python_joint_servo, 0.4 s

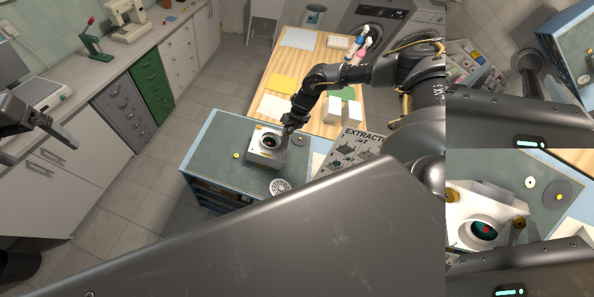R joints 92 60 -124 95 -58 -2 -50, 458 -483 126, 0 0 -100, -9 -100 0, 25. L joints -47 137 72 128 -81 32 173, 410 280 453, 0 0 -100, 0 -100 0, 110. Torso joints 942. Base. Head -20 58. Camera 115 -24 743, 50 -18 -85, -34 -94 0
right.servo_j([1.600, 1.048, -2.156, 1.664, -1.010, -0.031, -0.874])
right.gripper.move(0.025)
left.servo_j([-0.825, 2.393, 1.259, 2.230, -1.411, 0.552, 3.011])
left.gripper.move(0.110)
torso.move(0.942)
base.move(0.000, 0.000, 0.000)
head.move(-0.347, 1.012)

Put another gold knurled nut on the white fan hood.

right.servo_j([1.552, 1.056, -2.095, 1.653, -1.030, -0.048, -0.891])
right.gripper.move(0.000)
left.servo_j([-0.827, 2.393, 1.259, 2.232, -1.410, 0.550, 3.014])
torso.move(0.943)
head.move(-0.345, 1.012)
